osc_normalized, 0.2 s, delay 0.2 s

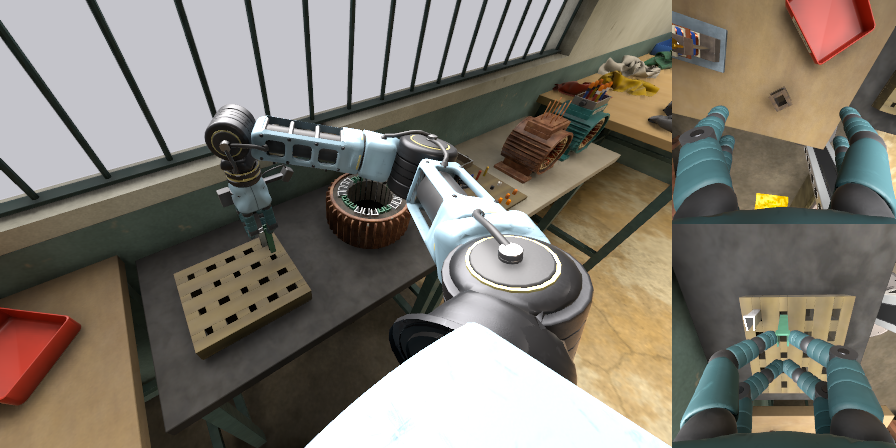R 496 -259 152, 0 0 -100, -96 28 0, 9, tips 18 -14 131, 19 12 130, -19 4 130, -19 -7 130. L 511 295 287, 0 0 -100, 0 -100 0, 112, tips 19 66 131, 19 -66 131, -19 -66 131, -19 66 131. Base. Head -49 46. Camera 107 -61 592, 45 -52 -72, -75 -66 0

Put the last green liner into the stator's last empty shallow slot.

[-0.042, -0.182, 0.041, -0.009, 0.007, 0.059, 1.00, 0.000, 0.000, 0.000, 0.000, 0.000, 0.000, 0.000, 0.000, 0.000, 0.000, 0.000, 0.000, 0.000, 0.002, -0.001, 0.000, 0.000, 0.000, -1.00, 0.000, 0.000, 0.000, 0.000, 0.000, 0.000, 0.000, 0.000, 0.000, 0.000, 0.000, 0.000, 0.000, 0.000, 0.000, 0.000, 0.000]
